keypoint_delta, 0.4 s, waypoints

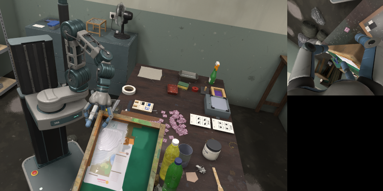R -150 744 797, -9 87 -48, 98 0 -19, 62, tips 0 -41 158, 87 0 154, 0 41 158, -124 0 138. Camera 1006, 7 57 82, 99 -12 0

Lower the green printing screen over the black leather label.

R515603564490486479499486475t500500500i491500503m500500500r500500500
